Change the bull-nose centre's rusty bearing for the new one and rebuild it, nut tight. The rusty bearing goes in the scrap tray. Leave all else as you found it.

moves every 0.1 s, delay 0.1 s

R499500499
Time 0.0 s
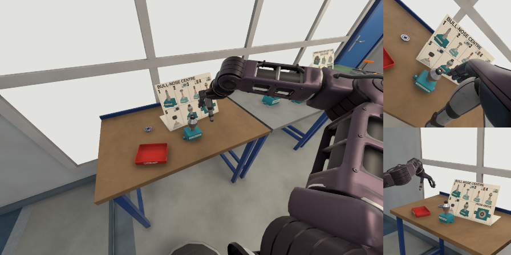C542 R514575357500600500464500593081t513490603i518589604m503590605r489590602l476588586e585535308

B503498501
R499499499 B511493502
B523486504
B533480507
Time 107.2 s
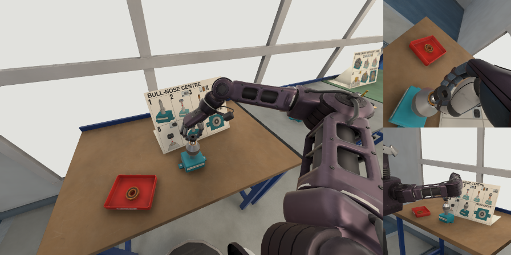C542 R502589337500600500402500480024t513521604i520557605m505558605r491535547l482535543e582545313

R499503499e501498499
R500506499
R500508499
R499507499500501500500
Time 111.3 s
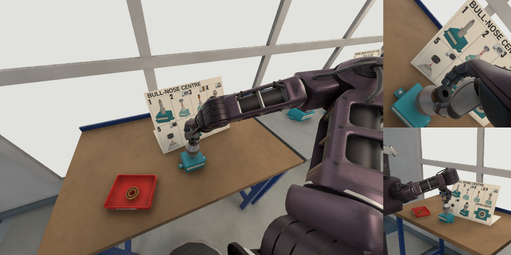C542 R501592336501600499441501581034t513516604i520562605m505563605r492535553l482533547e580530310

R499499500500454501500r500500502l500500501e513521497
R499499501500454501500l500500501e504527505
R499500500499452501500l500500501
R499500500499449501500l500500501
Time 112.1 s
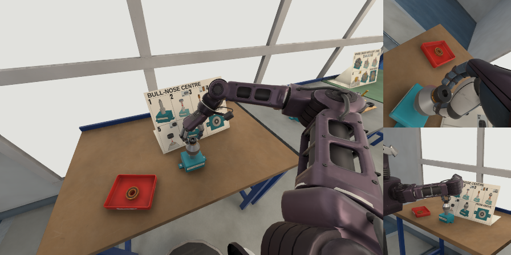C542 R502592337500600500412500453034t513516604i520562605m505563605r492534555l482533550e577544316

R498500498500457500500e459466511
R499500497500462499500e450445503
R500498499501471499500e451445497
R501497501501485500500e470467495
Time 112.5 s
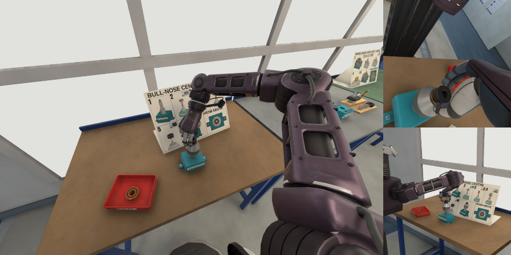C542 R501592336500600499458499409034t513516604i520562605m505563605r492534555l482533550e559533321

hold
hold
hold
Rt500504500i500496500m500495500
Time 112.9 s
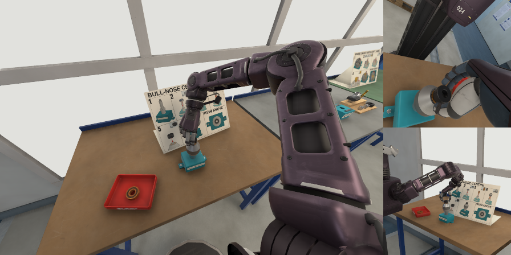C542 R502592337500600500471500404034t513516604i520562605m505563605r492534555l482533550e552524320

R498500498500501499500
Rt500504500i500496500m500495500e504504501
R500500499500501500500t500504500i500496500m500495500
R500500499500503500500t500499500i500496500m500499500
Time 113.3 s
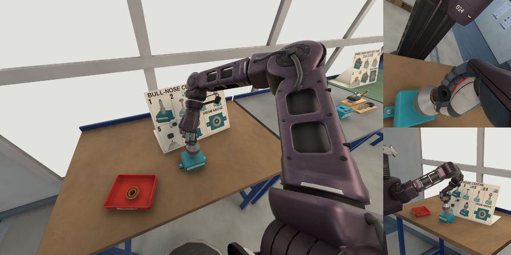C542 R502592337500600500470500405027t513519604i520559605m505558605r492534555l482533550e552525321

R499500499501508500500t500499500i500501500e511506500
R499500499501526500500t500506499i499499499m500496498e531513496
R500500499500545500500t501512498i499497499m500494498r500500497l501500498e549521491
R501499499500557500500i499494499e557525485
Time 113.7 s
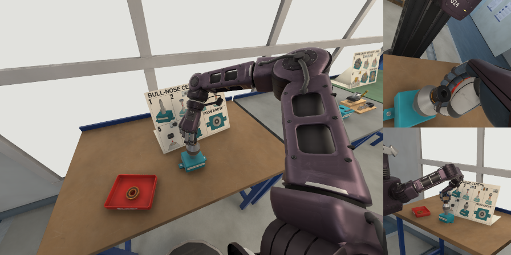C542 R502592337501600501455501411027t512519604i520558605m505557605r492534555l482533550e558528320

R501499498500559500500t503511498i499493499m500494498e554523480
R500499498501559501500t503512497m500493497r500500498l500500498e546518478
R500499499501557501500t504512497i499492498m500492497r500500498
R500499499500552501500r500500498l500500498
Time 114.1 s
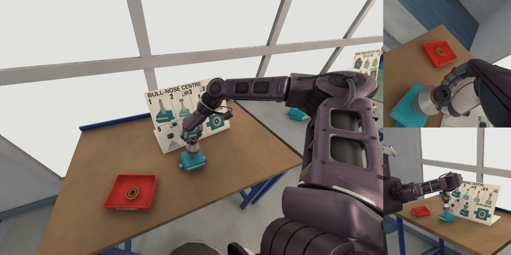C542 R502592337502600500405502470024t511521604i520558605m505557605r492534552l482533547e579536314

R500499498500547501500r500500498l501501498
R499499497500544500500r500500498e506490491
R499499497500542500500e504503498
R499499497501543500500r500501498l500500498e500512505
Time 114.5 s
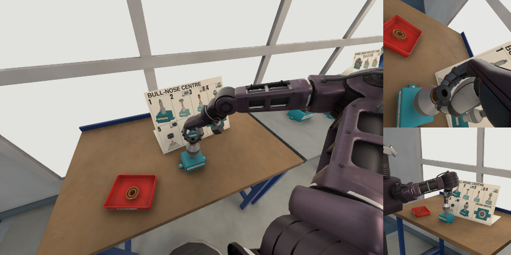C542 R502592337501600500407501537024t511521604i520558605m506557605r492534550l483534545e584532308

R499499498501547500500e491509511
R499499498501554500500
R498499498501557500500e459478519
R498499498501559500500t504512497r500501499l500501500e442457515
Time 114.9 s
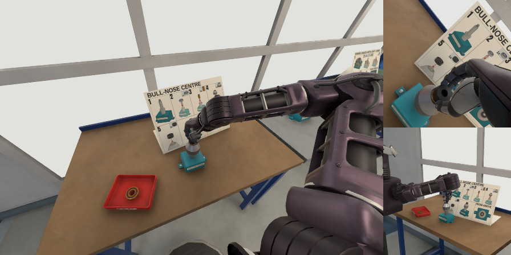C542 R502592337500600499449501586024t512521604i520558605m506557605r492535548l482534543e580534312

R498499498501560499500e429444507
R498499498501560498500e422443497
R499499498500560498500e420450487
R499499499500560499500e423460480
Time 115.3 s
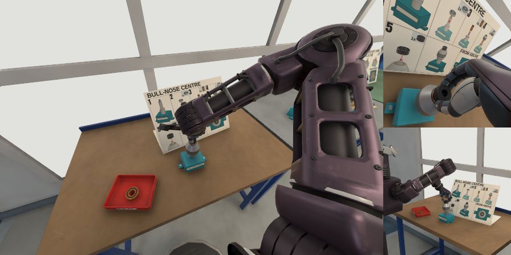C542 R502592337499600499529501596024t511521604i520558605m506557605r492536547l482535543e554515315

R499498499501560499500e434476482
R499498500501560499500e451494492
R499499500501550499500
R499499500500527499500
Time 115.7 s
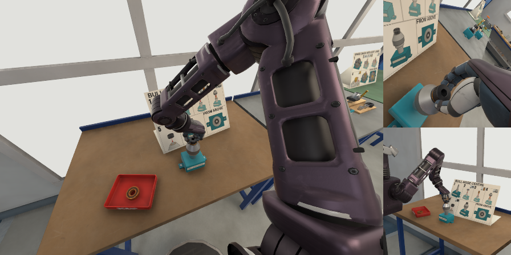C542 R502592337499600500591500543024t512521604i520558605m506556605r492536547l482535543e529505309

hold
hold
Rt503511498i500494499m499495499
R499499499500495500500t501504499i500498499m500498499
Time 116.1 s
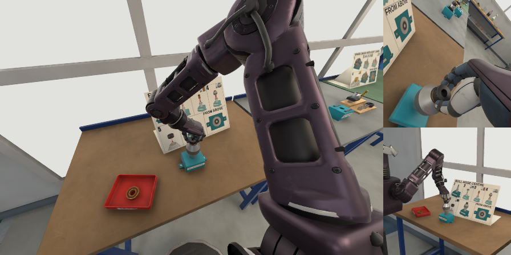C542 R502593337500600500598500520024t512521604i520557605m506556605r492536547l482535543e526507310

R499499499500475500500t500499500i500501500m500501500
R499499500500455500500t500497500i500503500m501503500
R499499499501443500500t500496500i500503500m500504500
R499499498500441500500e539495496
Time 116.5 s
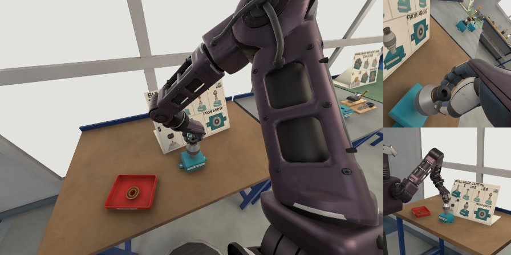C542 R502592337500600500587500550027t513519604i520559605m505558605r492536547l482535543e529504309

R499499498500441500500m500503500e557509505
R499499499500440500500i500501500r500499504l500499503e575530513
R500500499500440500500i500501500r500499503e586548513
R500500499500441501500l500499502e584559505
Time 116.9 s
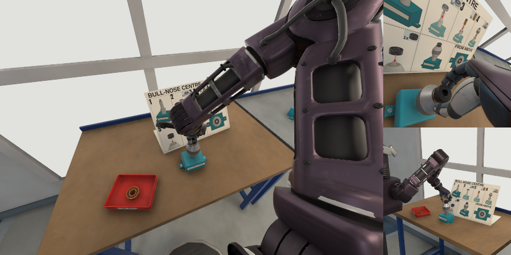C542 R502592336501600499510501600033t512516604i520562605m506562605r492535549l482534544e560513312

R500500500500442501500r500500502l501498503e575564497
R500500500500442500500e558553490
R501500500500447500500
R500500500500451501500r500500502l500500501
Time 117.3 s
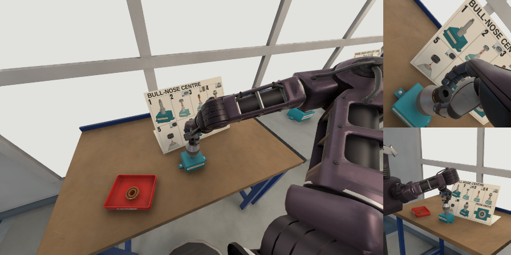C542 R501592336501600499442501582034t512516604i520562605m506562605r492535552l482532547e579530310

R499500500500454501500l500500501e513521497
R499500501500454501500l500500501
R500500501499452501500r499500501l500500501
R499500500500448500500
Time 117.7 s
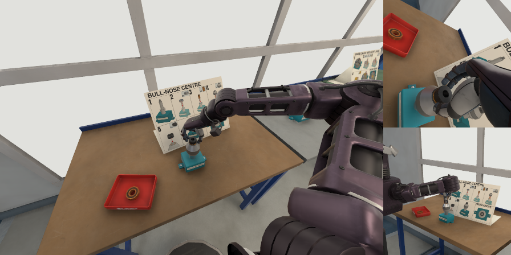C542 R502592336501600500404501528034t512516604i520562605m506562605r492535554l482532549e585538309

R498500499500443500500r500500501
R498499499500441500500l500501501
R499499499499441501500r500499501e462505524
R499500499499448500500e462494519
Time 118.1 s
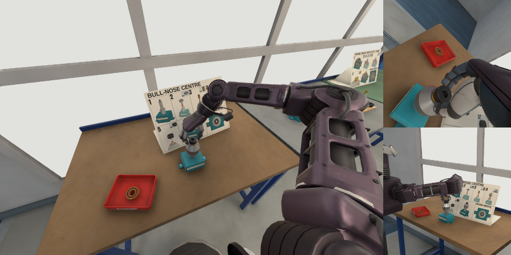C542 R502592337501600500411501454034t512516604i520562605m506562605r492535554l482532550e577543316

R498500498500457500500e459474513
R498500498500462499500e452450504
R500499499501473499500e457450498
R501498500501487499500
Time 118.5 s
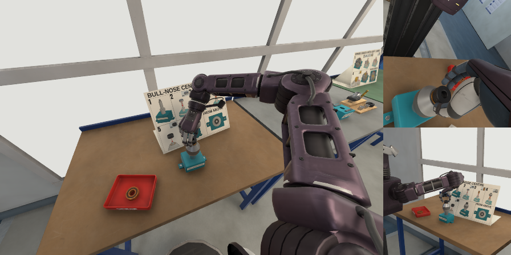C542 R501593336500600499458499409034t513516604i520562605m506562605r491534555l482533550e560533322

hold
hold
hold
R498499499501501500500t500505500i500496500m500495500
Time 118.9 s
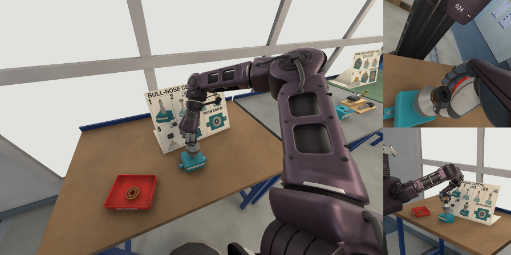C542 R502592337500600500468500405034t513516604i520562605m506562605r491534555l482533550e554527321

hold
R500499499500501500500i500495500m500495500
R500500499500502500500t500499500i500496500m500495500
R500500498500503500500i500495500m499500500e505504500
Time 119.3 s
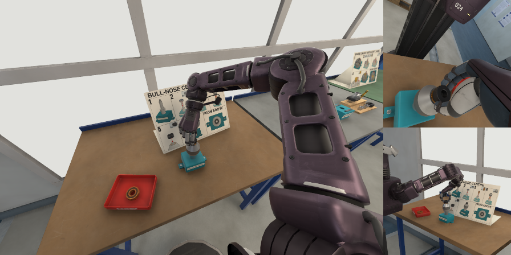C542 R502592337500600500467500405027t512519604i520558605m506558605r491534555l482533550e555527321

R500500498500507500500t501504499i500499499m499498499e511507500
R500500499500525500500t501512498i499498499m499497498r500500498l500500498e529514496
R500500500500545500500t502515497i499497499m500494498e547521490
R500500499500556500500t501512498m500495499r500500497l501500498e556525483
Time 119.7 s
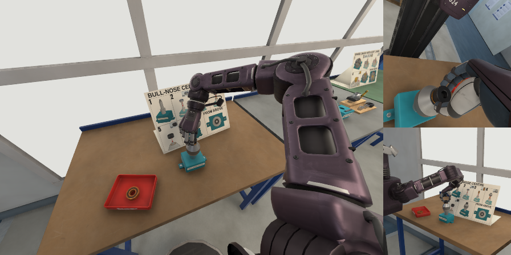C542 R502592336501600500453500412026t512519604i520557605m505557605r491534555l482533550e560530321

R500499498501558500500t502511498i499495499m500494498l501501498e550520480
R499499498501559500500t503512497i499493498m500492497r500500498e543512477
R499499499501558501500r500500498l500500498
R499499499500552501500r500500498l500500498
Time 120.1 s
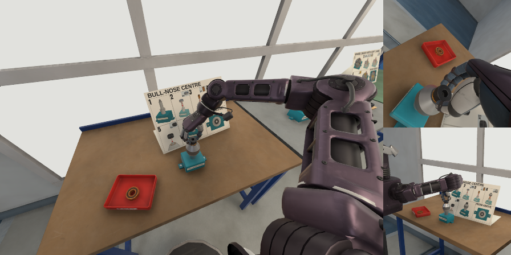C542 R502593337502600500404502472024t511521604i520557605m505557605r491534552l482534547e579537314

R499499498500545501500r500500498
R499500498500542500500t503513497r500500498l500500498e507492492
R499500498501543500500
R499500498501545500500
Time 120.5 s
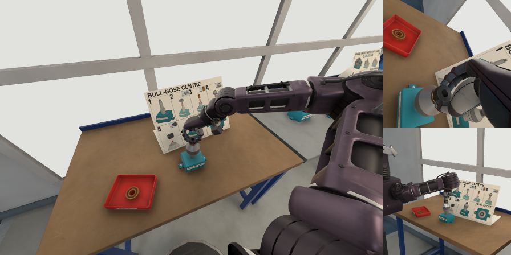C542 R502592337501600499408501538024t511521604i520557605m505557605r492534550l482534545e584533308

R499499498501548500500r500501499l500501499
R499499498501553500500
R499499499501557500500
R498499498501559500500e444469517
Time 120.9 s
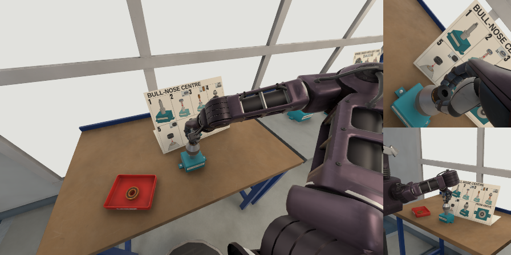C542 R502592336500600499452501588023t512521604i520557605m505557605r492534548l482534544e578529311

R498500498500559499500r500501499l500501499e429453507
R499500498500558498500e421446495
R499499498501559498500e420452485
R500499499501559498500e424464480
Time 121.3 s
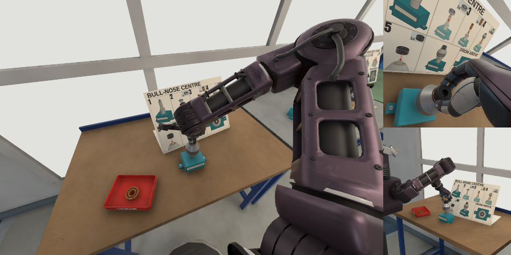C542 R502593336499600499540501592023t512522604i520558605m505558605r492535547l481536543e545509313

R500499499501560499500e437481484
R500499499501559499500
R499499499500544499500e475506502
R499499499500522499500
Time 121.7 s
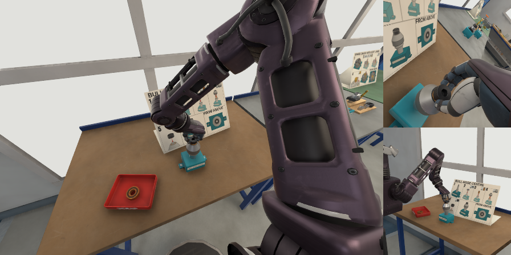C542 R502592337500600501591500542023t513521604i520558605m505557605r492535547l481536543e529505309

R500499499500506500500
hold
hold
R499499499500499499500t502509498i499495499m500495499r500501500
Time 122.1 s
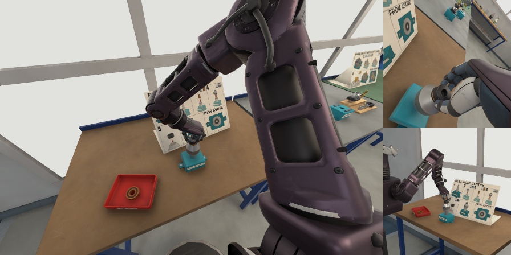C542 R502592337500600500597500523023t513521604i520557605m505557605r492535547l481536543e526506310

R499499499500494499500t500503500i500499500m500499500r500501500
R499499499500475500500t500499500i500501500m500501500r500499500
R500499499500455500500t500497500i500503500m500503500r500499500
R500499499500443500500t500497500i500504500m500503500e527487491
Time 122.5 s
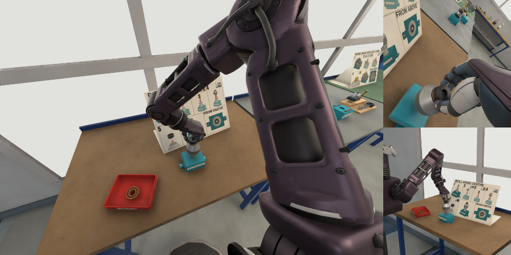C542 R502592337500600500593500536026t513520605i520558605m505558605r492536547l481536543e527505309

R500500498500441500500i500503500e541495498
R499500498500441500500t500498500i500501500m500502500e562513509
R499500498500441501500r500498502l500500502e578532514
R499500499500441501500i500501500r500499505l500499503e586548511
